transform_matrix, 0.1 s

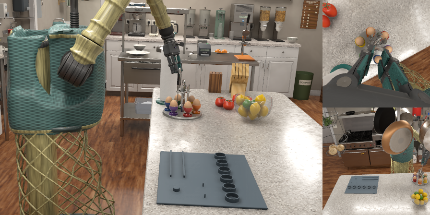R 587 168 249, 26 -31 -91, -74 -67 2, 21. Base. Camera 260 -2024 665, 11 95 -28, 99 -10 4
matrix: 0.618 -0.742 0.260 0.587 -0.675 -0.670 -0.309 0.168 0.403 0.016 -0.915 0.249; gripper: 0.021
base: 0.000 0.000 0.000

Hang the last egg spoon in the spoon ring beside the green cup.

matrix: 0.630 -0.736 0.248 0.587 -0.665 -0.676 -0.318 0.169 0.402 0.035 -0.915 0.248; gripper: 0.012
